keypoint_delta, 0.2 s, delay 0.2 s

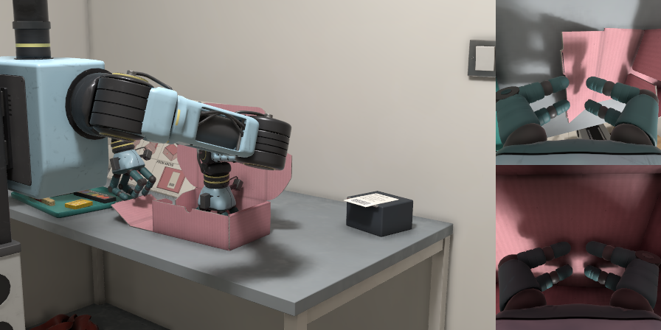R -71 489 1523, 0 100 10, 81 5 -58, 17, tips 19 -17 109, 19 17 110, -19 16 108, -19 -16 109. L -289 445 1702, 24 96 -17, 77 -30 -57, 19, tips 19 17 109, 19 -19 110, -19 -19 110, -19 17 109. Base. Camera 485, 0 20 98, 100 0 0

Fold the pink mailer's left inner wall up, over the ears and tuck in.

R500509498504500500497500506t500500500i500500500m500505508r500497503 L511486492507495496521495486t500500500i500508497m500509497r500501500 B500500500
